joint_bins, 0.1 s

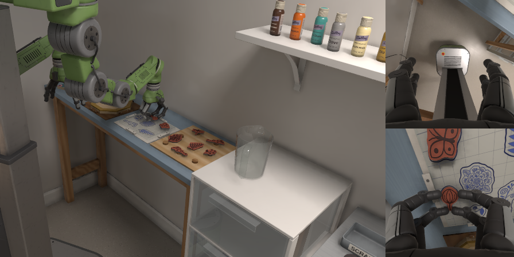R joints 3 12 38 50 41 -121 -106, 579 -225 14, 2 0 -100, -80 59 -2, 26, tips 19 -21 131, 18 21 130, -18 10 131, -18 -9 131. L joints -33 -57 93 80 110 159 -127, 315 46 149, 0 0 -100, 0 -100 0, 126, tips 18 74 147, 18 -74 147, -18 -74 147, -18 74 147. Torso joints 715. Base. Camera -806 -842 784, 84 26 -47, 33 -94 7

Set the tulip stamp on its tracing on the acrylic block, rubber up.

128 129 129 127 129 126 130 61 128 127 128 128 129 128 128 129 128 128 127 128 128 128 128 128 128 128 128 255 128 128 128 128 128 128 128 128 128 128 128 128 128 128 128 128
